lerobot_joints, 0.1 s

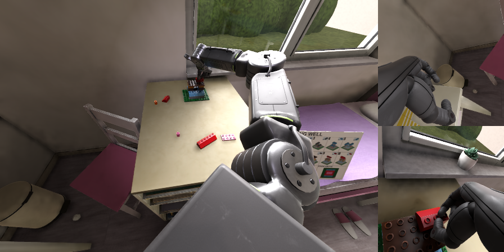R joints 111 66 -122 67 63 -67 97, 568 -619 925, 25 0 -97, 10 -99 2, 1, tips 14 27 90, 16 44 91, 5 37 55, -8 35 49, -18 34 44. L joints -46 101 56 112 78 -67 40, 503 377 987, 0 -1 -100, -100 -10 1, 22, tips 14 -16 90, 13 -63 92, 5 -37 63, -8 -34 55, -18 -33 50. Torso joints 624. Base. Head -45 48. Camera 109 -56 1293, 47 -48 -74, -71 -71 0
{"right_j1.pos": 111.4, "right_j2.pos": 66.2, "right_j3.pos": -121.6, "right_j4.pos": 66.5, "right_j5.pos": 63.3, "right_j6.pos": -67.2, "right_j7.pos": 97.0, "right_grip.pos": 1, "right_thumb_x.pos": 14.3, "right_thumb_y.pos": 27.4, "right_thumb_z.pos": 90.5, "right_index_x.pos": 15.8, "right_index_y.pos": 44.3, "right_index_z.pos": 91.2, "right_middle_x.pos": 5.3, "right_middle_y.pos": 37.2, "right_middle_z.pos": 54.6, "right_ring_x.pos": -8.2, "right_ring_y.pos": 35.3, "right_ring_z.pos": 48.9, "right_little_x.pos": -18.5, "right_little_y.pos": 34.3, "right_little_z.pos": 44.0, "left_j1.pos": -46.2, "left_j2.pos": 101.0, "left_j3.pos": 56.4, "left_j4.pos": 111.9, "left_j5.pos": 78.0, "left_j6.pos": -66.6, "left_j7.pos": 40.5, "left_grip.pos": 27, "left_thumb_x.pos": 13.6, "left_thumb_y.pos": -15.6, "left_thumb_z.pos": 90.3, "left_index_x.pos": 13.4, "left_index_y.pos": -63.3, "left_index_z.pos": 92.0, "left_middle_x.pos": 5.5, "left_middle_y.pos": -36.8, "left_middle_z.pos": 62.5, "left_ring_x.pos": -8.3, "left_ring_y.pos": -33.7, "left_ring_z.pos": 55.2, "left_little_x.pos": -17.6, "left_little_y.pos": -33.2, "left_little_z.pos": 49.8, "t1.pos": 623.7, "forward.pos": 0.0, "left.pos": 0.0, "turn_left.pos": 0.0, "pan.pos": -45.1, "tilt.pos": 47.5}

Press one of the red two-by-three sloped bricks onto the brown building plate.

{"right_j1.pos": 111.0, "right_j2.pos": 66.1, "right_j3.pos": -121.6, "right_j4.pos": 66.1, "right_j5.pos": 63.3, "right_j6.pos": -66.8, "right_j7.pos": 97.0, "right_grip.pos": 0, "right_thumb_x.pos": 14.4, "right_thumb_y.pos": 30.3, "right_thumb_z.pos": 89.2, "right_index_x.pos": 16.8, "right_index_y.pos": 41.2, "right_index_z.pos": 89.4, "right_middle_x.pos": 5.3, "right_middle_y.pos": 37.3, "right_middle_z.pos": 56.4, "right_ring_x.pos": -8.3, "right_ring_y.pos": 34.6, "right_ring_z.pos": 50.4, "right_little_x.pos": -17.4, "right_little_y.pos": 34.0, "right_little_z.pos": 45.2, "left_j1.pos": -46.2, "left_j2.pos": 101.1, "left_j3.pos": 56.4, "left_j4.pos": 112.0, "left_j5.pos": 78.0, "left_j6.pos": -66.6, "left_j7.pos": 40.5, "left_grip.pos": 28, "left_thumb_x.pos": 14.3, "left_thumb_y.pos": -15.1, "left_thumb_z.pos": 90.0, "left_index_x.pos": 13.0, "left_index_y.pos": -63.3, "left_index_z.pos": 91.9, "left_middle_x.pos": 5.5, "left_middle_y.pos": -36.9, "left_middle_z.pos": 61.9, "left_ring_x.pos": -8.3, "left_ring_y.pos": -33.7, "left_ring_z.pos": 55.1, "left_little_x.pos": -18.2, "left_little_y.pos": -33.2, "left_little_z.pos": 49.3, "t1.pos": 623.7, "forward.pos": 0.1, "left.pos": 0.0, "turn_left.pos": 0.0, "pan.pos": -45.1, "tilt.pos": 47.5}
